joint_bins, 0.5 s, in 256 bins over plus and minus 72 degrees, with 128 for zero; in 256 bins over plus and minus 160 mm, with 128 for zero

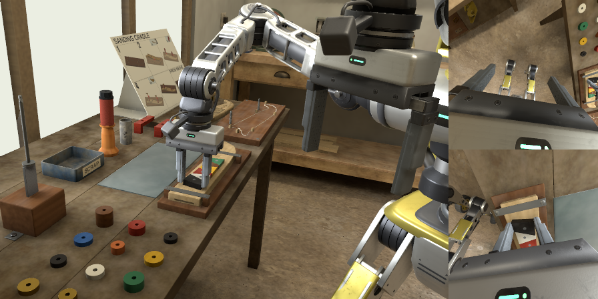R joints -18 109 5 120 -81 69 -5, 339 -376 54, 0 0 -100, 60 -80 0, 44. L joints 126 20 -96 89 -57 97 -111, 401 43 277, 0 0 -100, 0 -100 0, 110. Torso joints 302. Camera 752 280 439, -55 -74 -37, -82 58 7

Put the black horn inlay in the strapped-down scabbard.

127 128 128 128 127 127 128 78 128 128 128 128 128 128 128 255 128
